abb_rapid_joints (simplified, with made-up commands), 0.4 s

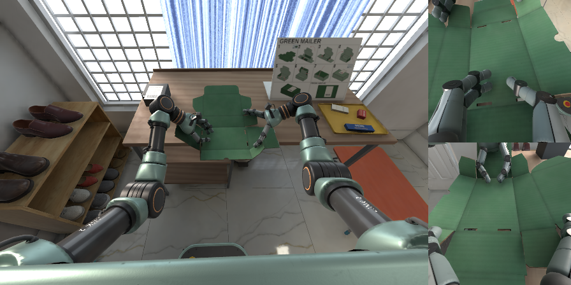R joints 43 14 53 69 -103 -1, 612 -173 815, -3 85 -53, 100 5 2, 126, tips 0 -100 127, 12 102 129, -12 103 128. L joints 36 -9 73 38 -101 2, 588 7 801, 1 -70 -72, -97 16 -16, 24, tips 0 20 144, 12 -22 146, -12 -19 145. Torso joints 586. Base. Head -2 52. Camera 126 -3 1340, 61 -2 -79, -3 -100 0
T_ROB_R: MoveAbsJ [43.4,14.4,53.0,69.0,-102.8,-0.7], v10, fine, tool0;
T_ROB_R: g_MoveTo 126.1;
T_ROB_R: Set_thumb [0.0,-99.9,127.2];
T_ROB_R: Set_index [11.5,101.5,129.3];
T_ROB_R: Set_middle [-11.5,103.4,127.7];
T_ROB_L: MoveAbsJ [35.5,-8.8,73.4,37.8,-101.4,2.1], v10, fine, tool0;
T_ROB_L: g_MoveTo 24.0;
T_ROB_L: Set_thumb [0.0,20.4,144.2];
T_ROB_L: Set_index [11.5,-22.0,146.0];
T_ROB_L: Set_middle [-11.5,-19.5,144.5];
Set_torso [585.7];
Set_base [0.0,0.0,0.0];
Set_head [-2.0,52.0];

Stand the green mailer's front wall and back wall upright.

T_ROB_R: MoveAbsJ [43.8,14.3,52.9,68.9,-102.9,-0.3], v10, fine, tool0;
T_ROB_R: Set_thumb [0.0,-102.8,124.6];
T_ROB_R: Set_index [11.5,102.0,128.8];
T_ROB_R: Set_middle [-11.5,103.5,127.9];
T_ROB_L: MoveAbsJ [35.3,-8.6,72.4,37.4,-100.9,1.9], v20, fine, tool0;
T_ROB_L: g_MoveTo 28.1;
T_ROB_L: Set_thumb [0.0,23.3,145.1];
T_ROB_L: Set_index [11.5,-22.1,146.0];
T_ROB_L: Set_middle [-11.5,-22.4,146.2];
Set_base [0.2,-0.1,0.0];
Set_head [-2.0,52.1];
